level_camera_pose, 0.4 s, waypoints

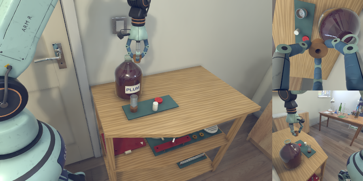R 14 350 755, 0 100 0, -3 0 100, 34, tips 0 -24 146, 23 13 146, -22 14 145. Base. Camera 628, 1 59 80, 100 -2 0
R503588439500600500497500600034t500500500i500500500m500500500 B500500500

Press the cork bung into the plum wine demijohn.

R495578454500600500497500600020t500532482i460478470m538476471
